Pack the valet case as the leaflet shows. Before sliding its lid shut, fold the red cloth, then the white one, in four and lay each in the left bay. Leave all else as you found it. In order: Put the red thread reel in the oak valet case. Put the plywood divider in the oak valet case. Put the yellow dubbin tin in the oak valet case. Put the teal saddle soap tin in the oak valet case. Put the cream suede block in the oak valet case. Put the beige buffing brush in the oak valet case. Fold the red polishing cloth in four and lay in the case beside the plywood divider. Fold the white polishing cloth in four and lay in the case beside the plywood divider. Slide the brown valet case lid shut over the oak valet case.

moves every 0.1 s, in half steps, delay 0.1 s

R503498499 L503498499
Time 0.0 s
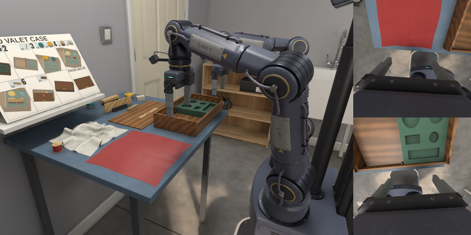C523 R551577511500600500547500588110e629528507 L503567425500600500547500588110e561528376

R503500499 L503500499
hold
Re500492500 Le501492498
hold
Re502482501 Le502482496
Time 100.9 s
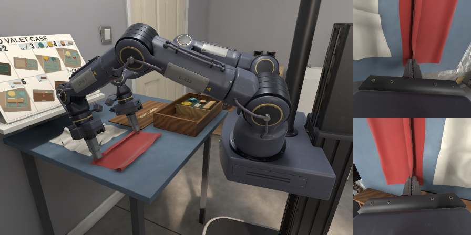C523 R459610471530594484414534538002e511527508 L435610417530594484586466462002e479516394

L503498499500500500500
hold
hold
R502496501 L502496501
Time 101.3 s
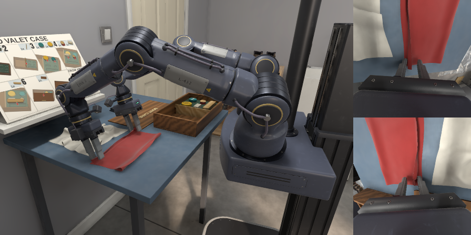C523 R459610471530594484414534538028e510528507 L435610417530594484586466461028e478517395

R502482501 L502480501
R501464498500502500500e503494504 L500462500
R503448490500508500500e504480500 L495444493504500506500
R503444481504518502532e508468497 L485438481506500514512
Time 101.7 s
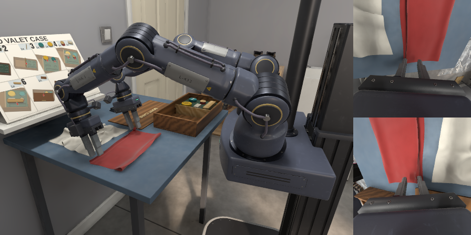C523 R458606471530594484415534539028e511527508 L434606417530594484586466461028e479515394

R502456465510540503500 L466448465515500528500
R501478453515566505500 L453468454521500539500
R501494440521586506500 L455482455520500537500
R499496430523598507500 L467488468515500528500
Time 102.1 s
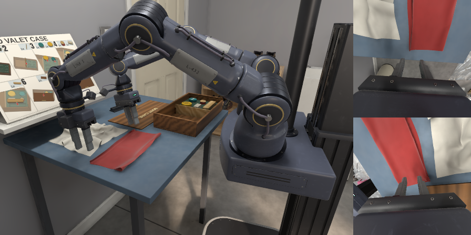C523 R458598461520597484438525575042e513516505 L426596409507600496591492459040e485502382

R499498426523604507500 L484494483508500515500
R500498428522604509500
R503498432522598509500 L502498501
R501498440521588508500e504476419
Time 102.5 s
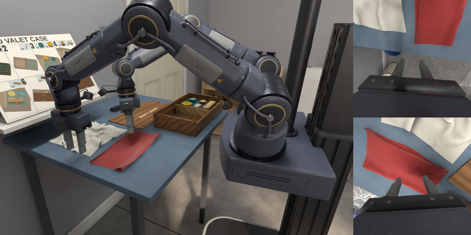C523 R458598448506599490495510599060e514508495 L423596407500600500591500459040e487500379

R503506454516572504500e500494433
R502514470512552504500e496504449
R504526484507528504500
R504534493
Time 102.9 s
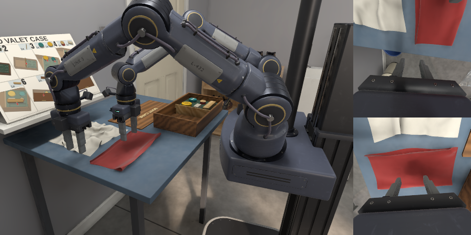C523 R458600439500600500539500592060e515505481 L423596407500600500591500459040e487500379

R503528499500502500500
R502512501
hold
hold
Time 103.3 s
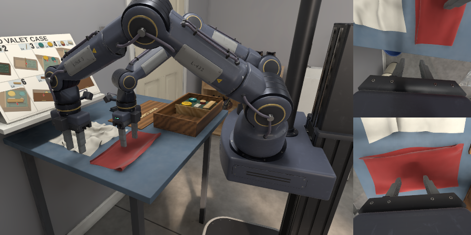C523 R458605439500600500541500591060e514508478 L423596407500600500591500459040e487500379

R496514507500494500500
R492528512500492500500
R494534513500494500500
R499528506499496502500
R498520504
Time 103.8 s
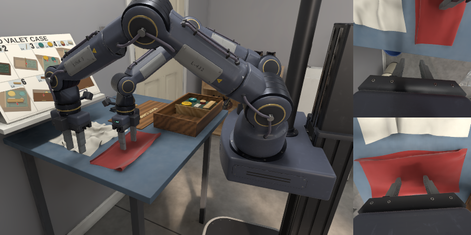C523 R457610440500600500538500593060e512511479 L423596407500600500591500459040e487500379

R498514504500500500460
R501506503500500500460
R506504501500500500490
R506504501500500500490
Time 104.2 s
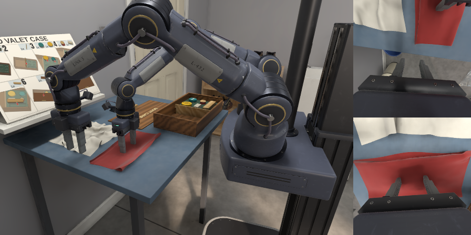C523 R456613441500600500537500593060e511513479 L423596407500600500591500459040e487500379

R504504500500500500490
R504504500500500500490
R504504502500500500490
R504504502500500500490
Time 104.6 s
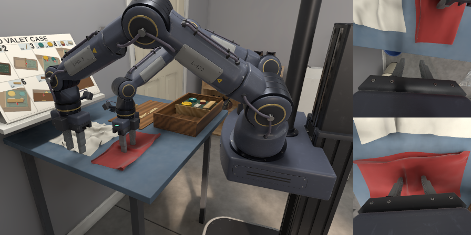C523 R456613440500600500537500593050e511513479 L423596407500600500591500459040e487500379

R504504502500500500490
R504504502500500500490
R504504502500500500490
R504504502500500500490
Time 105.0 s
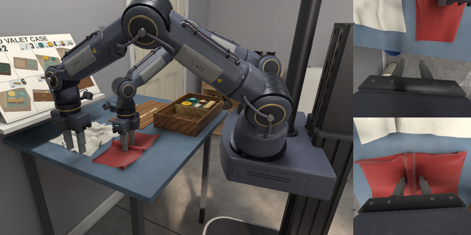C523 R456613440500600500537500593031e511513479 L423596407500600500591500459040e487500379

R504504502500500500490
R504504502500500500490
hold
hold
R504504502500500500490
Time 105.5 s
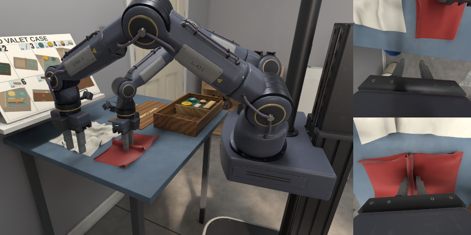C523 R456613440500600500537500593020e511513479 L423596407500600500591500459040e487500379

R504504502500500500490
R504504502500500500490
hold
R504504502500500500494
R504504502500500500494
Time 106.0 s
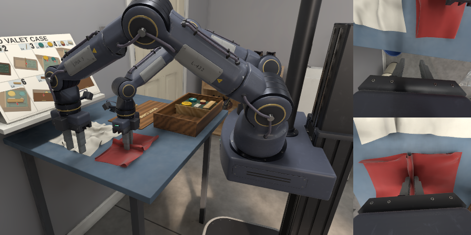C523 R456613441500600500537500593012e511513479 L423596407500600500591500459040e487500379

R504504502500500500494
hold
R504504502500500500495
hold
hold
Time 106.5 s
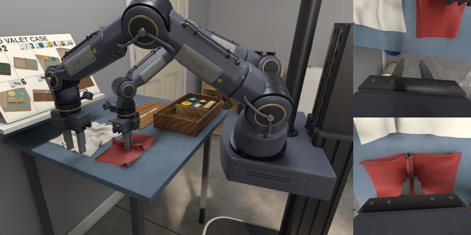C523 R456613441500600500537500593008e511513479 L423596407500600500591500459040e487500379

hold
R504504500
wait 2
R504480502
R504458502
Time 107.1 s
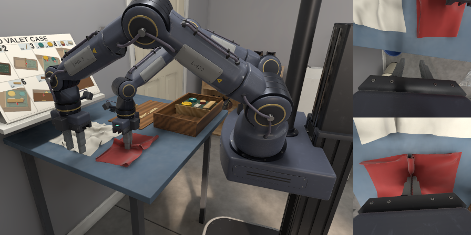C523 R456613441499600500537500593003e511513478 L423596407500600500591500459040e487500379

R503436499498502499500
R504426500498504499500
R502412501500506500500
R504404502500508500500
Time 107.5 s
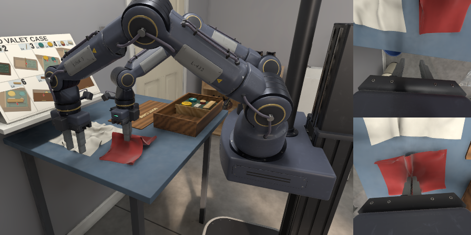C523 R456602440500600499538501592003e514506480 L423596407500600500591500459040e487500379

R505398503500510500500e524460510
R513402509500512500500e528460516
R539420524
R569444541500504500500
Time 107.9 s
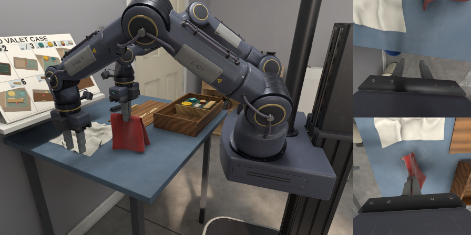C523 R457582441500600500545501590003e520497482 L423596407500600500591500459040e487500379

R589466554
R596482559
R599488561
R598490563
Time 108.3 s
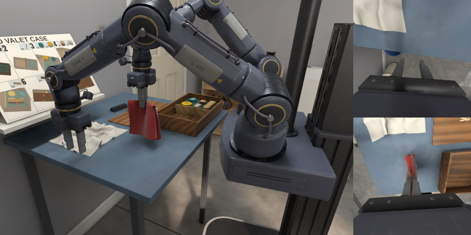C523 R473574451499600500546501589003e533483492 L423596407500600500591500459040e487500379

R590498565
R580508569
R565518571
R554524572
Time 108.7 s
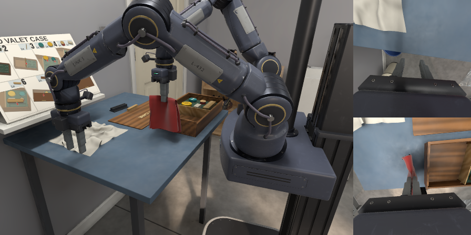C523 R492573464499600499546501589003e548475502 L423596407500600500591500459040e487500379

R547530572
R542534572
R540540572
R538542566
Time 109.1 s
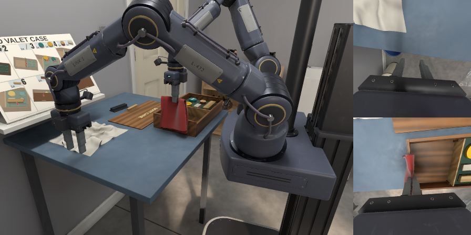C523 R501580479500600499546501589003e556473509 L423596407500600500591500459040e487500379

R536546563
R533546559
R532548556e496514527
R530550553e491516527
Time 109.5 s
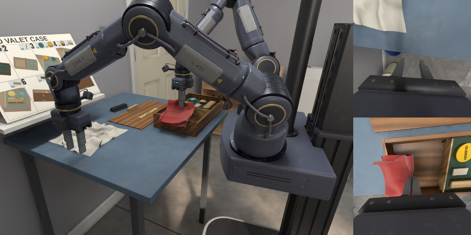C523 R508589492500600499546501589003e559474514 L423596407500600500591500459040e487500379

R525546544e487516521
R521542538e485516517
R520540532
R519540530
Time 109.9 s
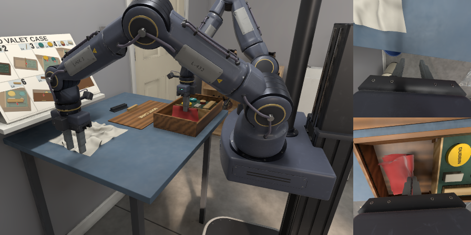C523 R513599502500600499546501589003e557477519 L423596407500600500591500459040e487500379

R515538528
R513532522
R509520513
hold
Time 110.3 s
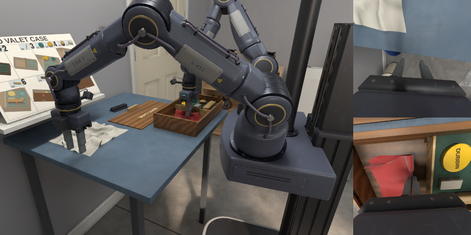C523 R516607508500600499546501589003e553480521 L423596407500600500591500459040e487500379

hold
hold
hold
R502500501500500500523 L503506517
R502496501 L502514537
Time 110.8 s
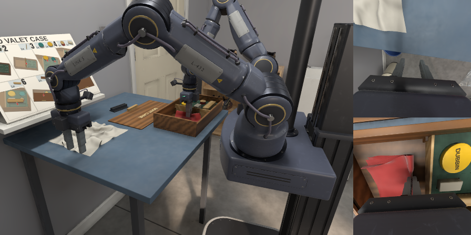C523 R517608508500600500546501589003e552481521 L423596407500600500591500459040e487500379

R502484501 L503524562
R500468500 L503530575500498500500
R501448498 L504532582
R501430498 L503532575
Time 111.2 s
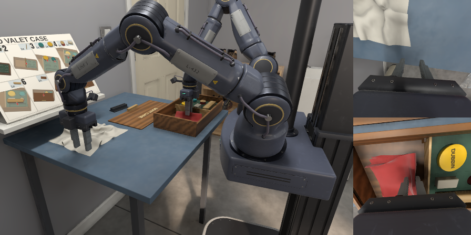C523 R517604508500600500546500589025e555479521 L423601420501600500591499459040e484504385

R496418496 L502522555
R484414492500496500500 L502516537
R456436480500474500500 L502506519
R429464467500448500500 L503504508
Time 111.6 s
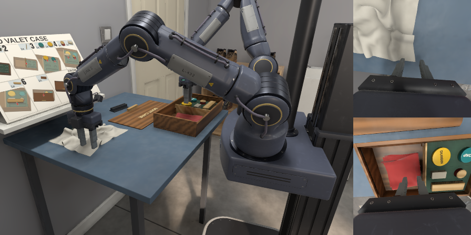C523 R514587507499600500544501590026e567473519 L423606431501600500591499460040e482509394

R403488456501432498500
R390496452500426500500 L502500501
R385500449500424500500
R385500447500424500500
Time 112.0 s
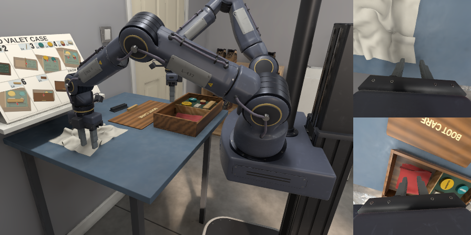C523 R494585498500600499497501600026e556478519 L423606432500600500591500460040e481510394

R387500448501426503500
R385498447499426502514
R386498450499426502500
R386500450499424502500
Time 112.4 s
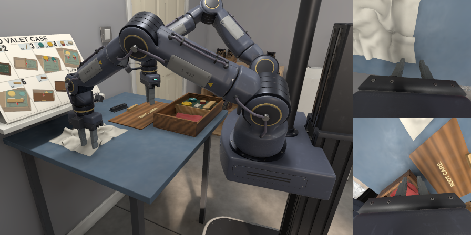C523 R470584488501600499446501584026e537489517 L423606432500600500591500460040e481509394

R394504454501426503500
R402510458501432503500
R425530467501450503500
R450552479501468503500e453570472
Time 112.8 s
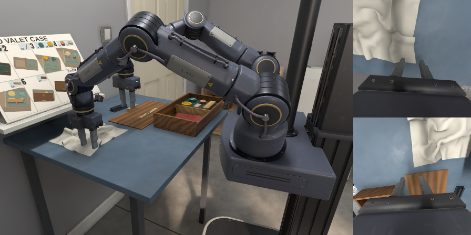C523 R448586478501600500412501548040e520504508 L423606431500600500591500460040e481509394

R478572491
R492578498
R499568502
R502550501
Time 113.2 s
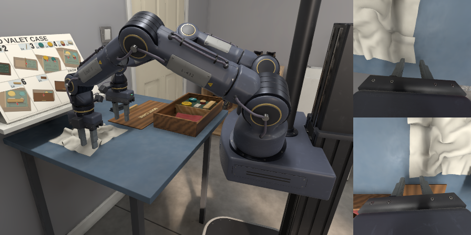C523 R443601476500600500408500540040e513516504 L423606431500600500591500460040e482509394

R502526501
R504512500
hold
hold
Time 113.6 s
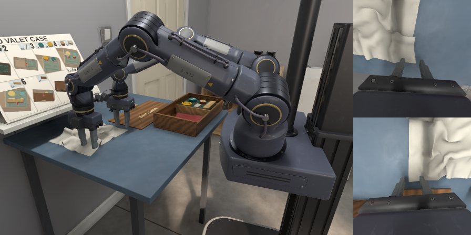C523 R444607476500600500408500540040e512520504 L423606431500600500591500460040e481509394

hold
R501510503 L501512503
R503524504 L502524505
R503530504 L503530504
R504524502 L502524501
